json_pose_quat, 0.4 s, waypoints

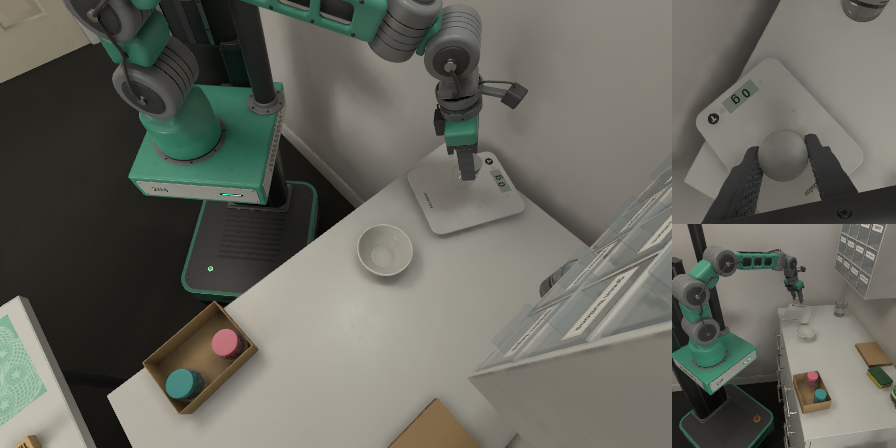R 142 599 132, 5 37 -93, 99 -12 0, 43. Camera 583 382 704, -45 -4 -89, -9 100 0
{"arm": {"position": [0.142, 0.599, 0.132], "rotation": [0.127, -0.734, -0.651, -0.144], "gripper": 0.043}}

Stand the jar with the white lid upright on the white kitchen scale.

{"arm": {"position": [0.134, 0.612, 0.086], "rotation": [0.130, -0.734, -0.651, -0.147], "gripper": 0.039}}
